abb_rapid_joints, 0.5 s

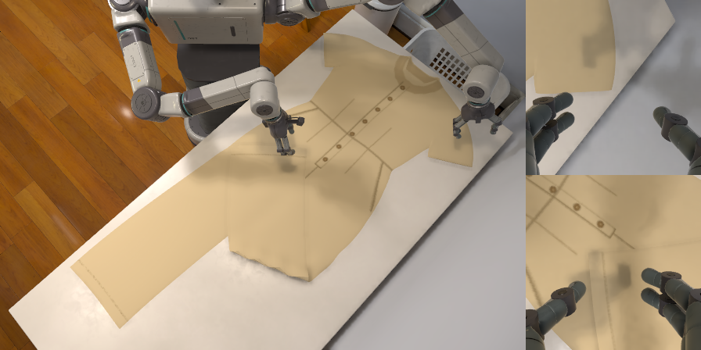R joints 91 -10 -70 92 65 -92 100, 517 266 170, 12 36 -92, 99 -13 8, 57, tips 0 -38 145, 12 37 146, -12 37 146. L joints -1 131 -50 67 -15 38 23, 477 881 157, 23 36 -90, 12 91 40, 83, tips 0 51 146, 12 -50 147, -12 -49 147. Torso joints 133. Camera 1018 182 1351, -31 0 -95, 0 100 0
T_ROB_R: MoveAbsJ [91.0,-9.7,-69.5,92.0,65.1,-92.1,100.2], vmax, fine, tool0;
T_ROB_R: g_MoveTo 57.3;
T_ROB_R: Set_thumb [0.0,-37.5,145.2];
T_ROB_R: Set_index [11.5,36.9,146.3];
T_ROB_R: Set_middle [-11.5,36.9,146.3];
T_ROB_L: MoveAbsJ [-1.3,131.3,-50.1,67.2,-14.6,38.1,22.8], vmax, fine, tool0;
T_ROB_L: g_MoveTo 83.4;
T_ROB_L: Set_thumb [0.0,51.0,145.6];
T_ROB_L: Set_index [11.5,-49.7,146.7];
T_ROB_L: Set_middle [-11.5,-49.3,146.7];
Set_torso [133.4];

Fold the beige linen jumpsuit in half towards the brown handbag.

T_ROB_R: MoveAbsJ [92.7,-12.2,-65.6,95.4,62.0,-98.4,102.4], vmax, fine, tool0;
T_ROB_R: g_MoveTo 57.9;
T_ROB_R: Set_thumb [0.0,-37.8,145.2];
T_ROB_R: Set_index [11.5,37.4,146.1];
T_ROB_R: Set_middle [-11.5,37.4,146.1];
T_ROB_L: MoveAbsJ [10.7,132.7,-54.6,70.4,-16.5,38.7,21.8], vmax, fine, tool0;
T_ROB_L: g_MoveTo 83.9;
T_ROB_L: Set_thumb [0.0,51.2,145.5];
T_ROB_L: Set_index [11.5,-49.6,146.7];
Set_torso [83.5];
